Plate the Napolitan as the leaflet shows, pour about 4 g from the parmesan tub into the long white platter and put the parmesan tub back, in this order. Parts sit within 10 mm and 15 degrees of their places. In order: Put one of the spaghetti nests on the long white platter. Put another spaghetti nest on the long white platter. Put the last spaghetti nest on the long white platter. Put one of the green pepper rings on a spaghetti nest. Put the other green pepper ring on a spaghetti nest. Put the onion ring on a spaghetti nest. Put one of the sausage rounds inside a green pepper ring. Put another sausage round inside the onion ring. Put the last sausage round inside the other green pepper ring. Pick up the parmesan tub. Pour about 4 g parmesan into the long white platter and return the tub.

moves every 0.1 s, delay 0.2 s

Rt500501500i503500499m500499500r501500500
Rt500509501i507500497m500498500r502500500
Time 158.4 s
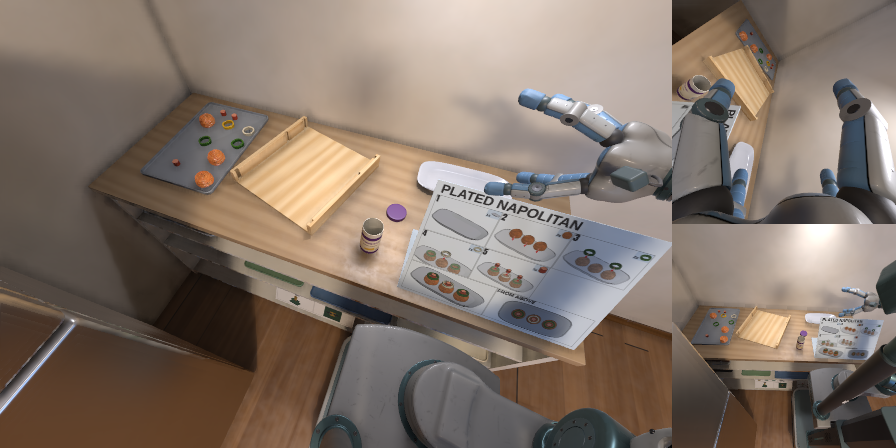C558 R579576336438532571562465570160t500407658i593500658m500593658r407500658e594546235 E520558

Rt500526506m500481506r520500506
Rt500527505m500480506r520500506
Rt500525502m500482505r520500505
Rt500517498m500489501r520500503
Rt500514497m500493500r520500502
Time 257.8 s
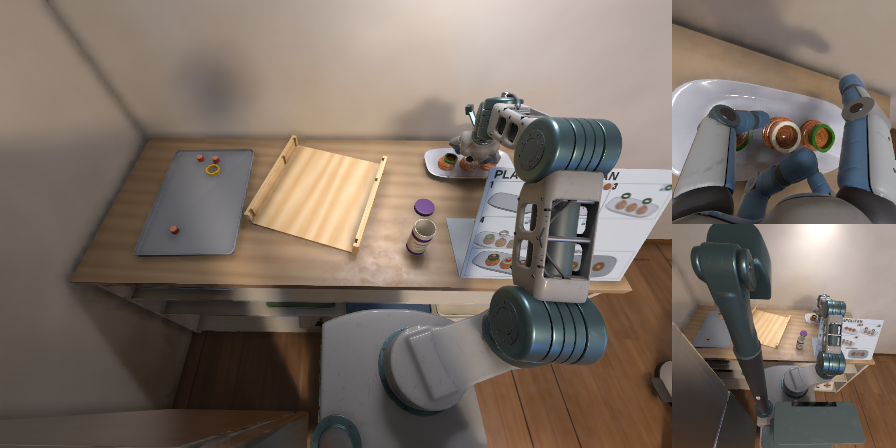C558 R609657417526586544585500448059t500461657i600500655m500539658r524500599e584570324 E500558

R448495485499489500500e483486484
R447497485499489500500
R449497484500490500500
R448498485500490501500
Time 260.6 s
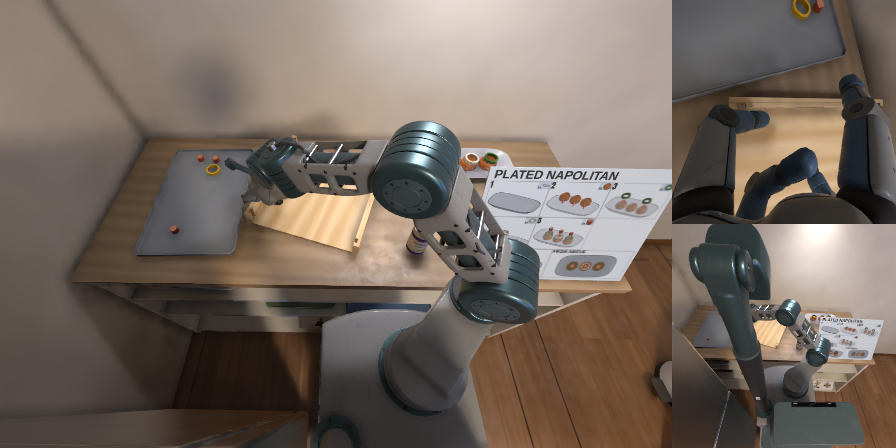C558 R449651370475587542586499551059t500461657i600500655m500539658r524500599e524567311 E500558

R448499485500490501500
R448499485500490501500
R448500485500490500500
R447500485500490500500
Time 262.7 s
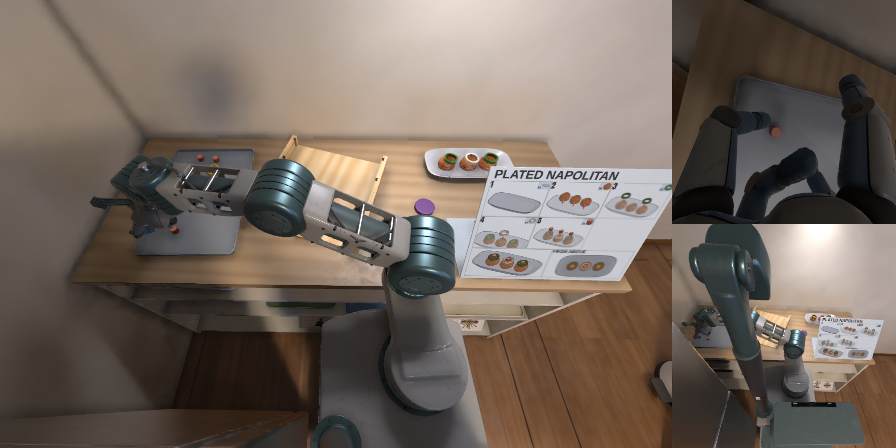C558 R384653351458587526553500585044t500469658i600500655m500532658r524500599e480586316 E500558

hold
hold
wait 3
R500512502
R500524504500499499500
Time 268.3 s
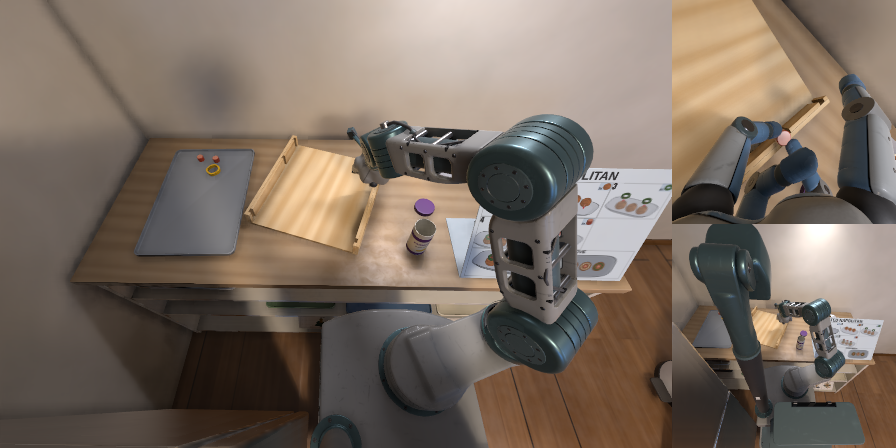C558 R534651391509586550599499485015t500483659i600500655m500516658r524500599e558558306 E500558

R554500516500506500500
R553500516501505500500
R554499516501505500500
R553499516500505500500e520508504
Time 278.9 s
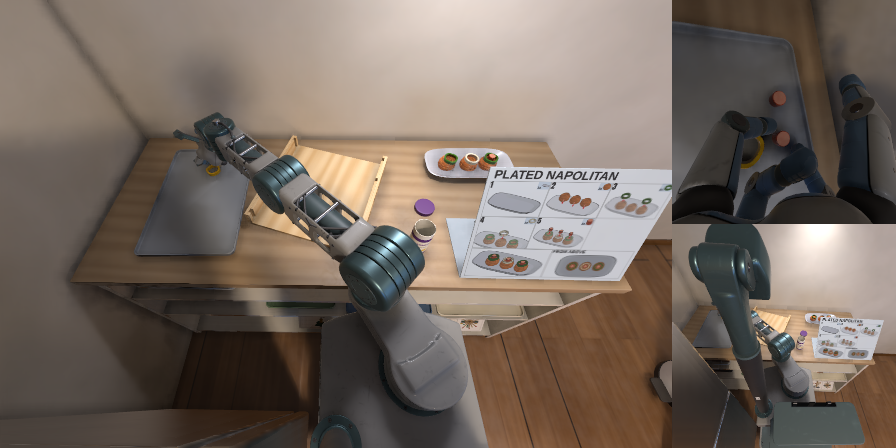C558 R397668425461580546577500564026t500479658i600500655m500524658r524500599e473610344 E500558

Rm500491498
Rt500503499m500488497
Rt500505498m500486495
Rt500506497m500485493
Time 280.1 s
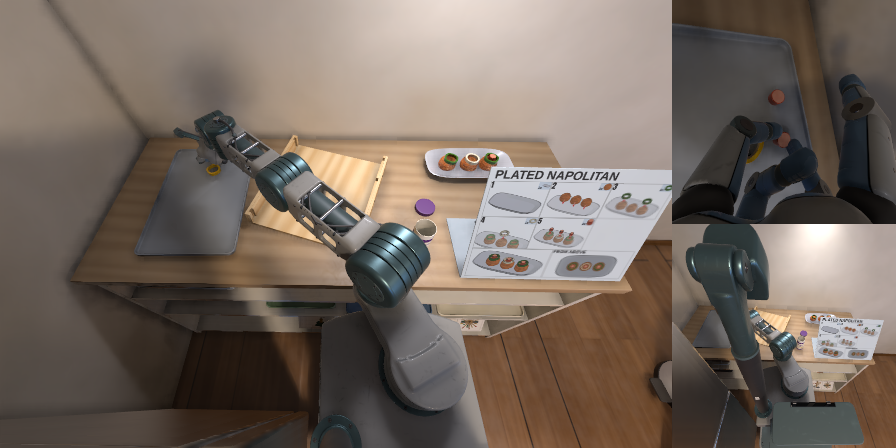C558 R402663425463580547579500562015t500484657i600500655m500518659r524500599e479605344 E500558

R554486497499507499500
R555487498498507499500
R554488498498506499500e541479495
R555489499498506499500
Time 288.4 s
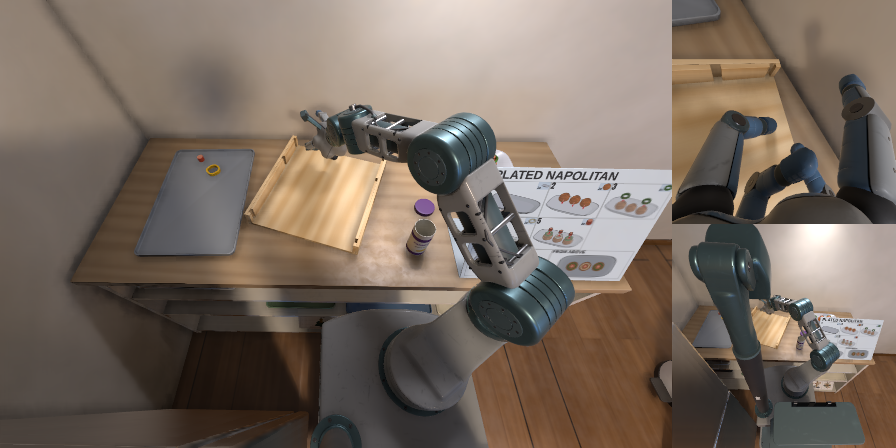C558 R486652421477575562595505531034t500474657i600500655m500526658r524500599e539576328 E500558

R444500501503494500500
R444500501503494501500
R445500501503494501500
R446500501503494501500e468517508
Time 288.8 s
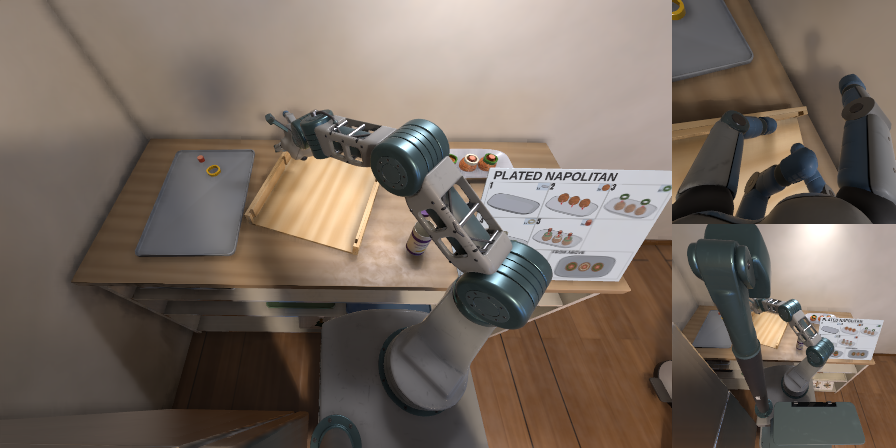C558 R462653421471573562592504539034t500474657i600500655m500526658r524500599e525581332 E500558

R445500501503493501500e468518508
R445500501503493501500e467519508
R445499501503494501500
R445500501503494501500
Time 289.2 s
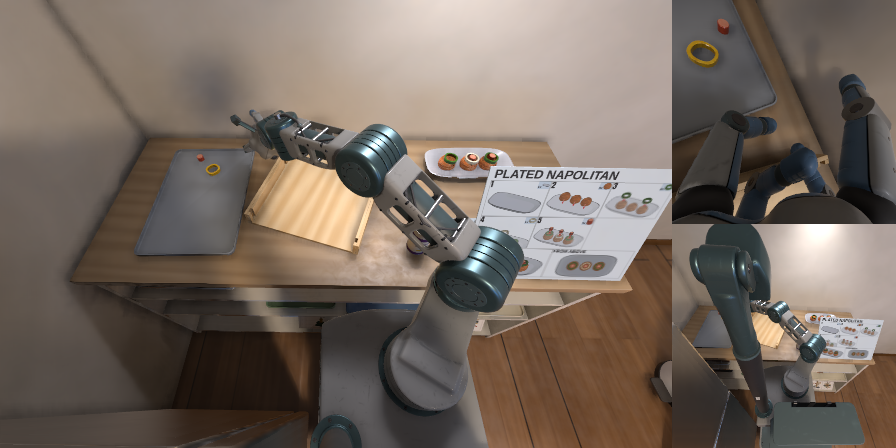C558 R437652422464570561588503548034t500474657i600500655m500526658r524500599e510587336 E500558

R445501501503494501500
R445501501503494501500
R445501501503494502500
R446502502503493502500
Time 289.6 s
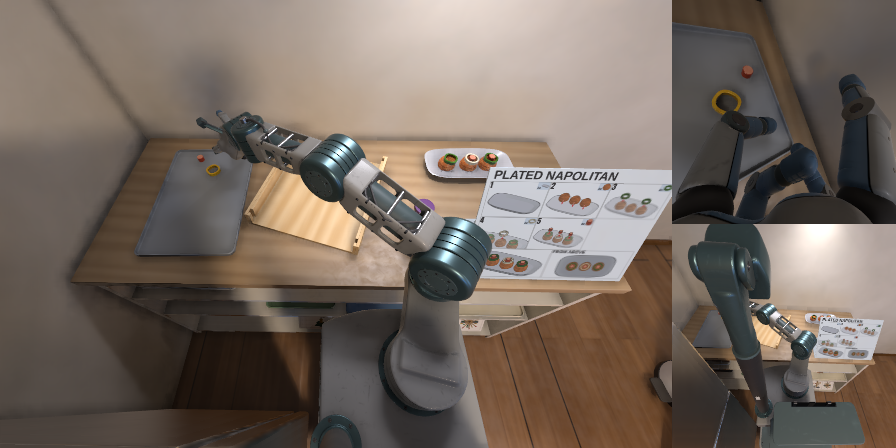C558 R413652422458568560583502556034t500474657i600500655m500526658r524500599e493595339 E500558

R449503502503493501500
R459505501503494501500
R470506500503495501500
R484503502503497501500
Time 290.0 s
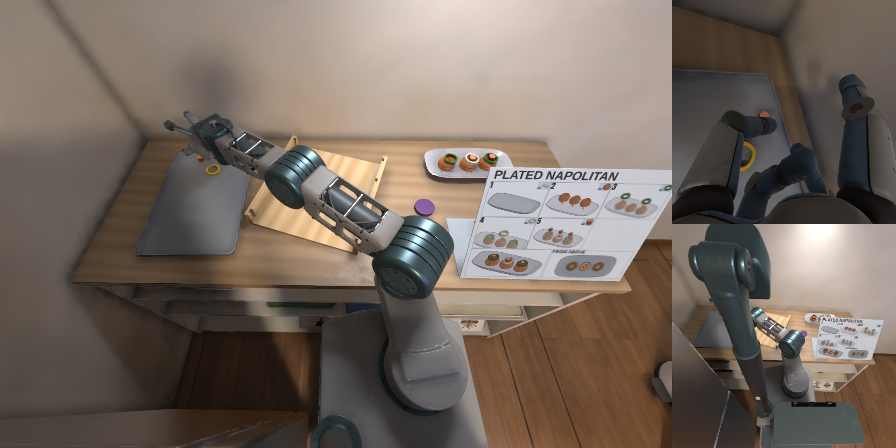C558 R390653423451565558577501564034t500474657i600500655m500526658r524500599e476604340 E500558

R492502502502498501500
R497501501
hold
R500500500
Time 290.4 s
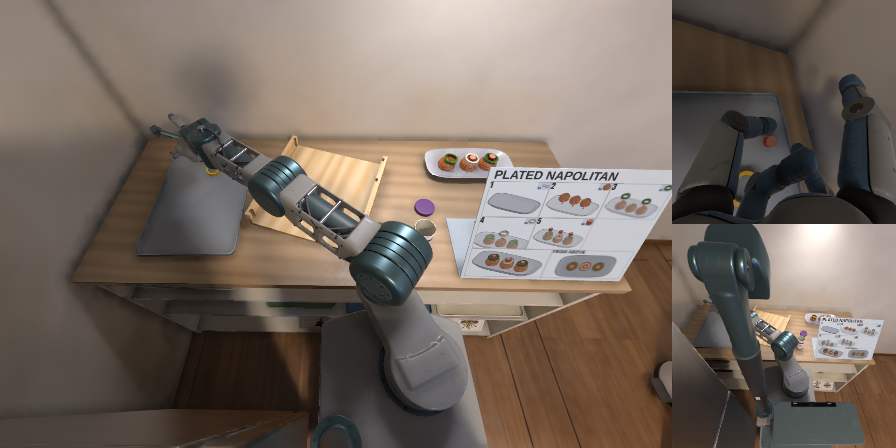C558 R383655423448563558574499567034t500474657i600500655m500526658r524500599e472607340 E500558

hold
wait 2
R501511504
R502522507499500500500
R502526506
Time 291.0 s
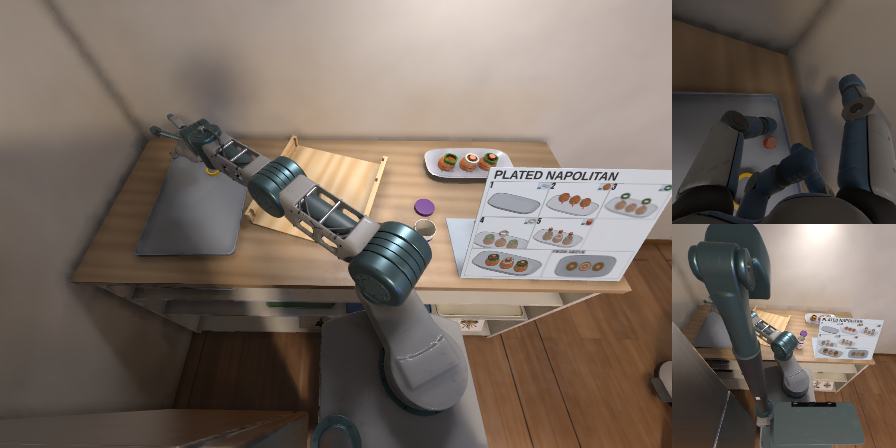C558 R383655423448563558574500567034t500474657i600500655m500526658r524500599e472608340 E500558

R501522504
R501517502
R500513501
R500506500
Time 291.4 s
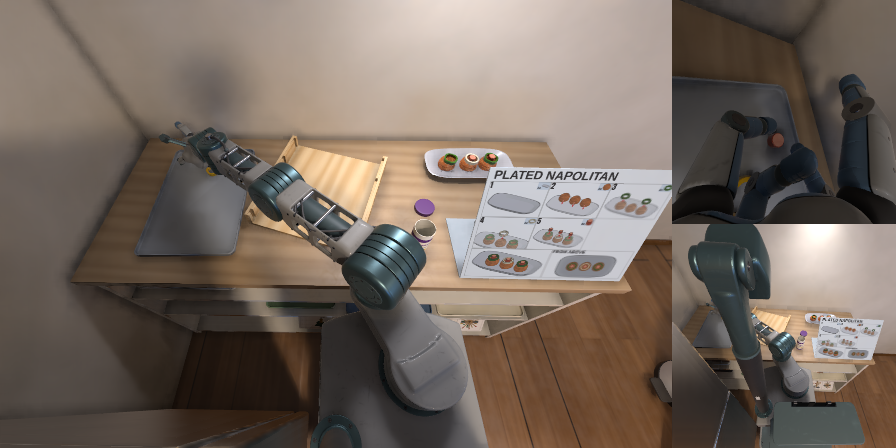C558 R384666426448563557574500567034t500474657i600500655m500526658r524500599e471614341 E500558

hold
hold
Rt500510500m500491500
hold
R500501500m500491500r499500501
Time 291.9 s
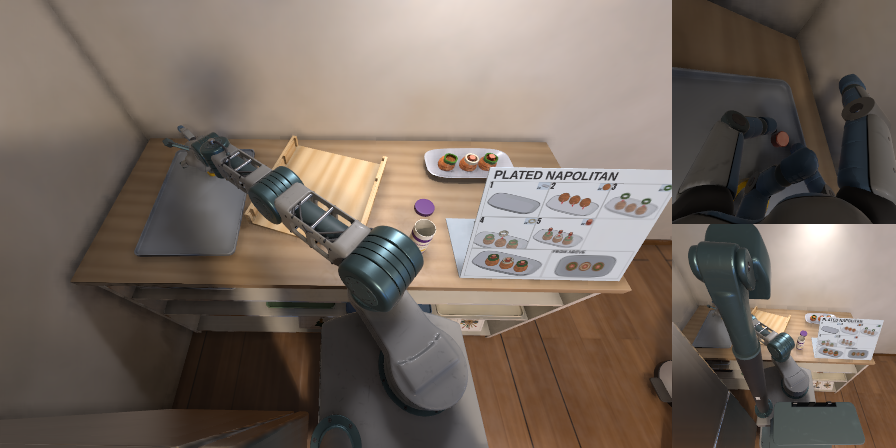C558 R384668426448563557574500567033t500474657i600500655m500526658r524500598e470615341 E500558

Rr498500501
Rt500504499m500493498
Rt500506499m500491497r498500503
Rt500507498m500488495
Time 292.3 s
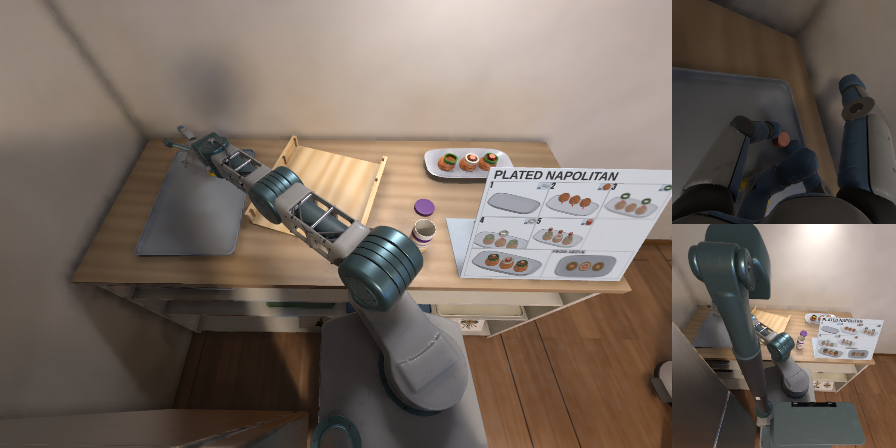C558 R384668426448563557574500567018t500482658i600500655m500519659r524500597e470615341 E500558

Rt500508497m500487494r498500504
Rt500509495m500485492r499500504
Rt500510495
hold
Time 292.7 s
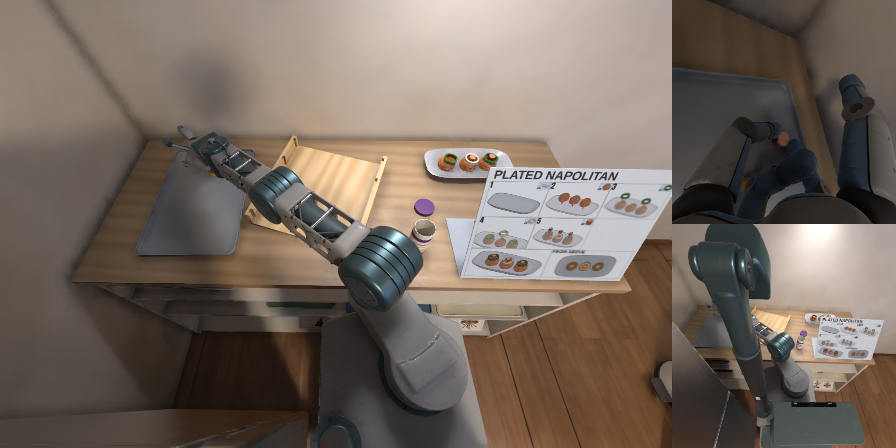C558 R384668426448563557574500567015t500483659i600500655m500518659r523500599e470615341 E500558

hold
R511492500500504501500
R523483499500507501500
R539478500500509501500t500501499m500498499r501500497e532477500
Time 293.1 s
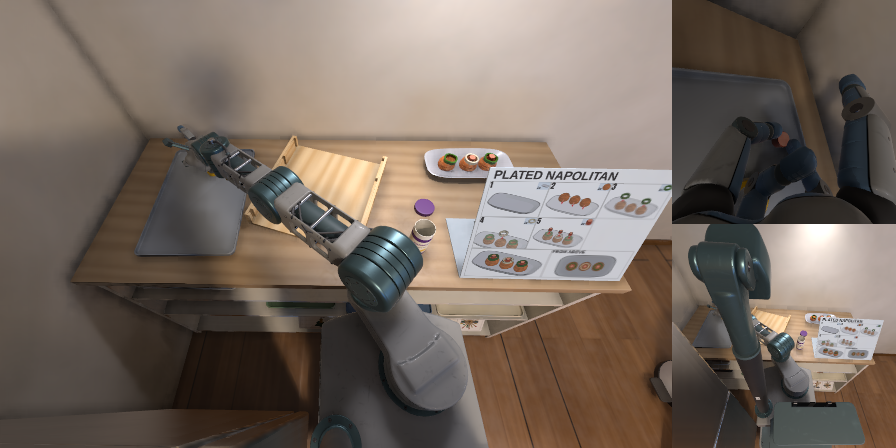C558 R386667425449564558575500566015t500484658i600500655m500517658r523500601e473613341 E500558

R547483498499510500500m500497498e536479497
R552488498498511499500t500502498m500495497e537480494
R554488498499510499500t500504497m500492496e536479493
R554490498499510500500t500505497m500490496
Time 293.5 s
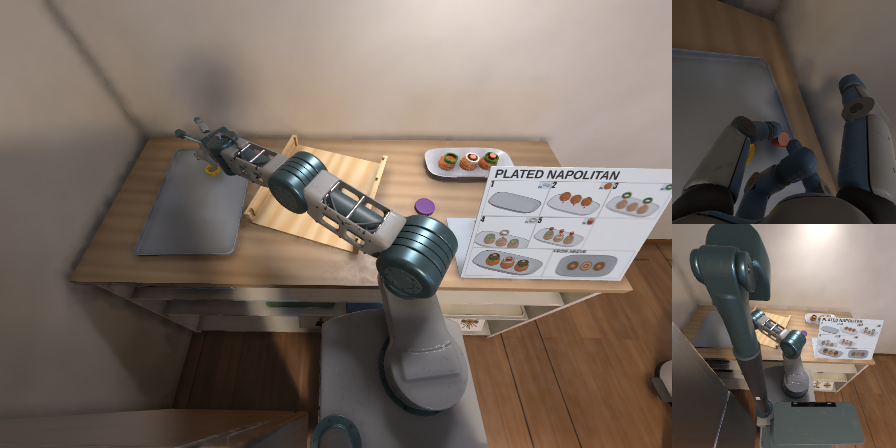C558 R405660425458564564584501554017t500482658i600500655m500518658r523500599e487603340 E500558

R554491498499510500500t500507497m500489495
R553491498499509499500
R554492498498509499500
R554492499498510500500
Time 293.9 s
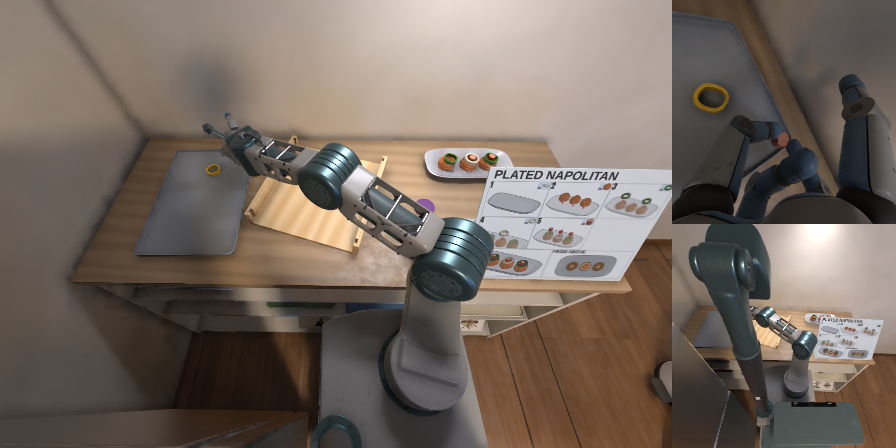C558 R428656424467564569591502542015t500483657i600500655m500517658r524500598e502594336 E500558

R555492499499510500500
R554493498499510499500
R554494499498510499500
R554495499498510499500e527488490
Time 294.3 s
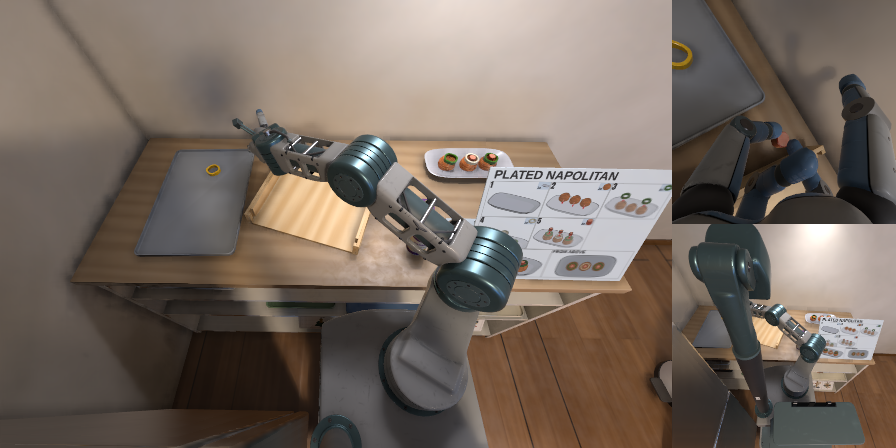C558 R452653423477565572596502529015t500483657i600500655m500517658r524500598e515586331 E500558

R555495499499510500500
R554496498499510500500
R554497499498510499500
R554497499498510499500
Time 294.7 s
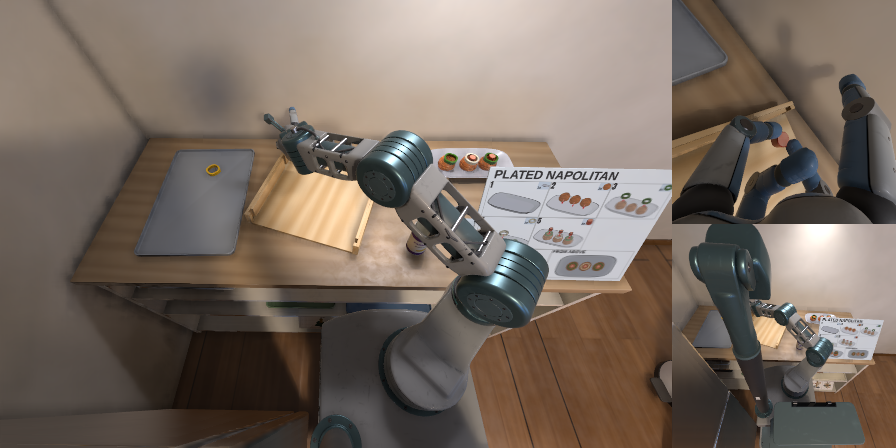C558 R475651422487567573599503515015t500483657i600500655m500517658r524500598e527580326 E500558

R554497499499510500500
R554498498499510500500
R554499498499510500500e522494492
R554499498499510499500e521494492
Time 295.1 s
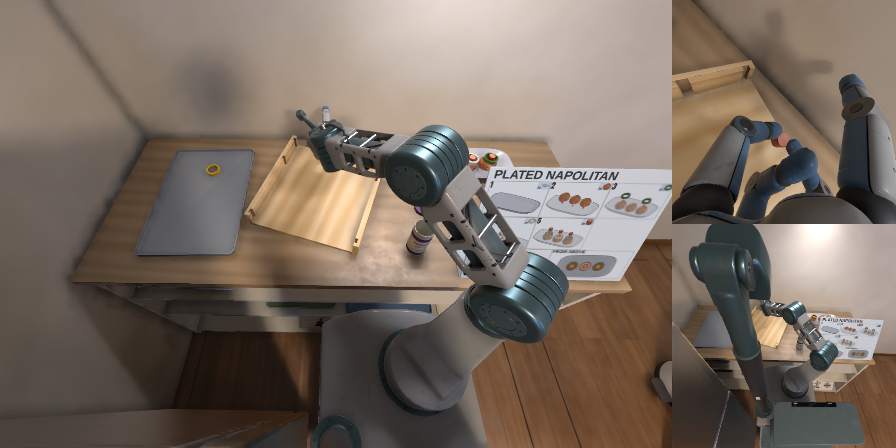C558 R499650422498568573600503500015t500483657i600500655m500517658r524500598e538575323 E500558

R554499498498510499500e521494493
R554500499498510500500
R554500499499510500500
R554499498499510500500
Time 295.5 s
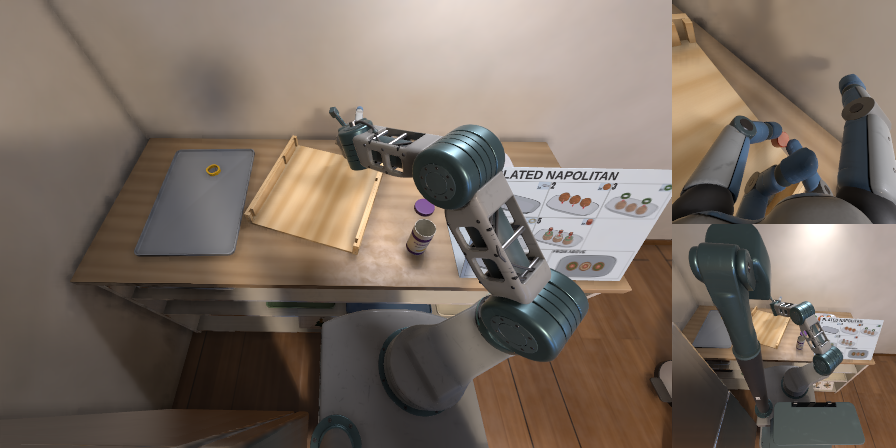C558 R523650421509569571599502485015t500483657i600500655m500517658r524500598e547572319 E500558

R554500498499510500500
R554501499499509499500
R553501499499509499500
R553500499499510500500
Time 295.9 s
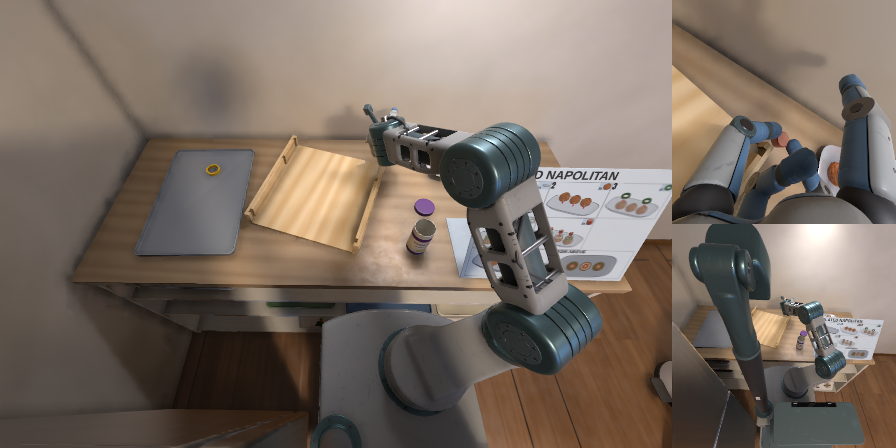C558 R547650420519570569596502471015t500483657i600500655m500517658r524500598e556570318 E500558

R554501498499510500500e519501498
R554502498499510500500e519502498
R553501498499510500500e518502501
R552501499499510499500e517502502
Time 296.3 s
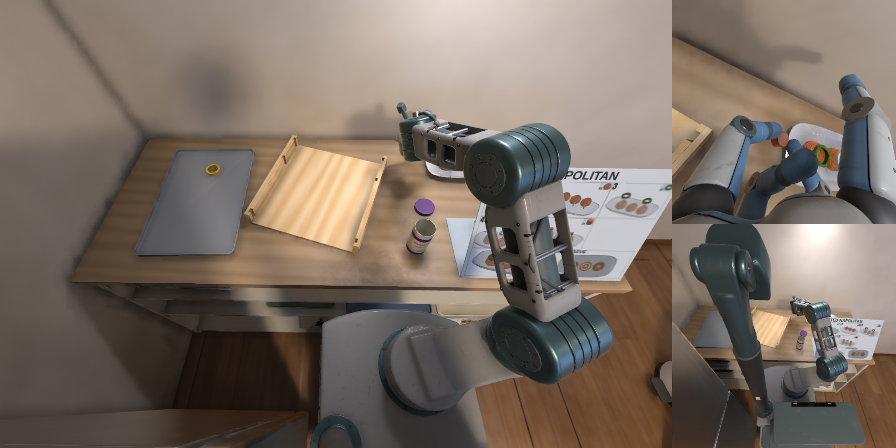C558 R571650419529571564590501457015t500483657i600500655m500517658r524500598e564570317 E500558

R550503499499510499500
R540503499499509500500
R528503499499508500500
R516502499
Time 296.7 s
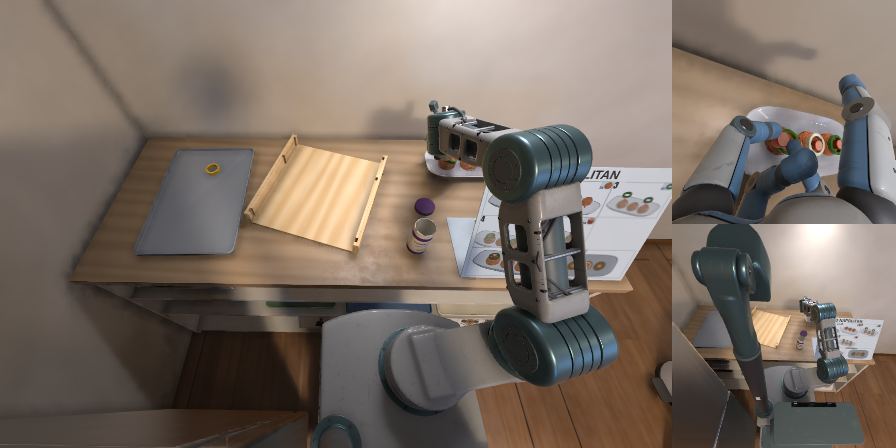C558 R592650418538572558583500445015t500483657i600500655m500517658r524500598e571570319 E500558

R508501500500503500500
R504500500
hold
R500500500
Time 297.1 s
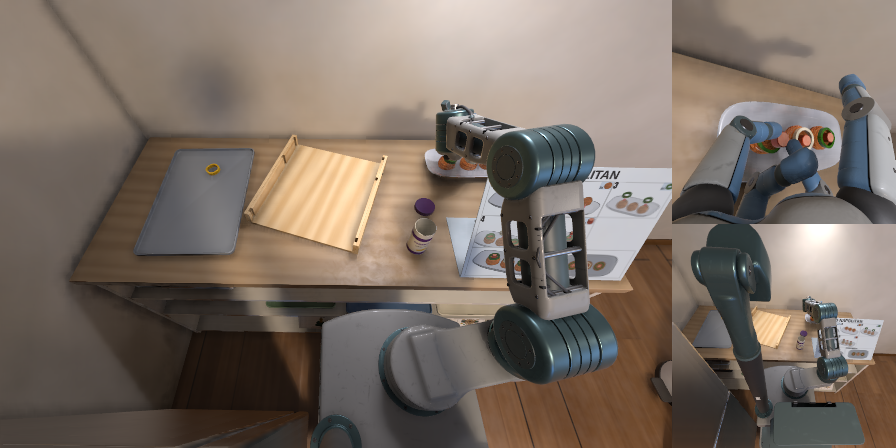C558 R597651418541572556580500440015t500483657i600500655m500517658r524500598e572571320 E500558

hold
hold
R500508499
R499516499
R499517500
